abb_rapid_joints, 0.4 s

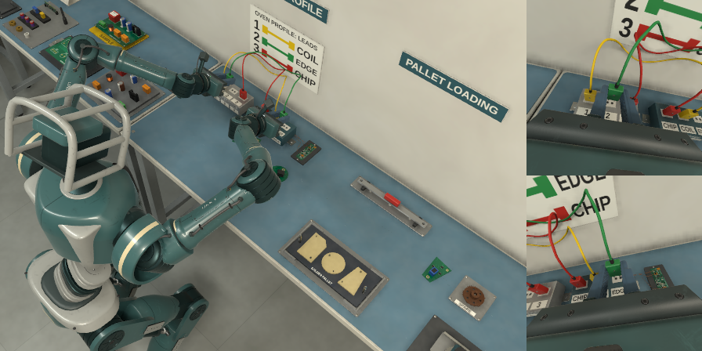R joints 120 22 -127 95 -138 52 102, 660 -106 960, 90 -1 -43, 0 -100 1, 23. L joints 119 28 -125 96 -137 51 96, 662 137 962, 89 0 -45, -1 -100 0, 23. Torso joints 257. Base. Camera -236 -825 2168, 45 40 -80, 68 -73 2
T_ROB_R: MoveAbsJ [119.7,21.9,-127.2,95.3,-138.2,52.5,101.8], vmax, fine, tool0;
T_ROB_R: g_MoveTo 22.7;
T_ROB_L: MoveAbsJ [118.6,28.3,-124.7,96.4,-137.5,50.8,95.7], vmax, fine, tool0;
T_ROB_L: g_MoveTo 22.7;
Set_torso [256.8];
Set_base [0.0,0.0,0.0];

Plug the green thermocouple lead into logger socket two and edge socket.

T_ROB_R: MoveAbsJ [115.7,20.8,-127.6,92.5,-143.5,52.1,104.7], vmax, fine, tool0;
T_ROB_R: g_MoveTo 0.0;
T_ROB_L: MoveAbsJ [114.6,27.3,-124.9,93.8,-142.9,50.0,98.9], vmax, fine, tool0;
T_ROB_L: g_MoveTo 0.0;
Set_base [0.0,-0.1,0.0];
